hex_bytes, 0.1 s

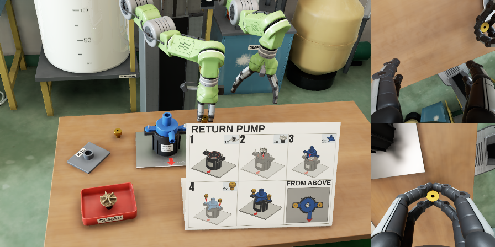R 116 921 1100, 0 100 0, 1 0 100, 0, tips 19 -6 146, 18 6 146, -18 6 146, -18 -7 145. L 287 847 1159, -10 99 -6, -96 -8 26, 126, tips 18 74 147, 18 -74 147, -18 -74 147, -18 74 147. Base. Camera 1833, 3 65 76, 100 -5 0

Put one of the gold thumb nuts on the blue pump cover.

800800800800800800FFF8008008008008008008007F37FA800800800800800800800800800000800800800800800800800800800800800800800800800
